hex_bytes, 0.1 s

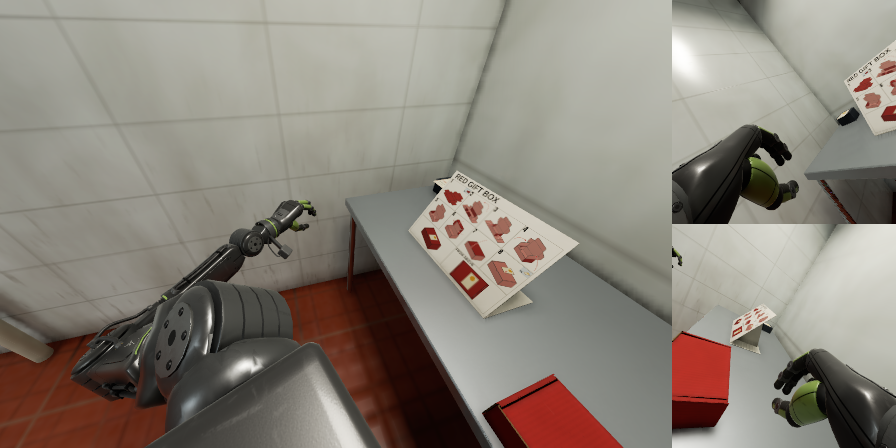R 601 429 -120, -6 86 51, 14 -50 85, 10, tips 15 34 124, 24 59 125, 6 60 125, -10 40 66, -22 39 60. L -88 436 583, 42 67 61, -38 74 -55, 28, tips 15 -25 125, 23 -69 126, 7 -68 126, -10 -40 66, -22 -39 59. Base. Head 56 38. Camera 1428, 0 62 79, 100 0 0

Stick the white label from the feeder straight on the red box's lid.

7FC7F87FD800800800E4F8008008008008008008008008008008008008008008008097FF7F5800800800B3A8008008008008008008008008008008008008008008008078167F9800800
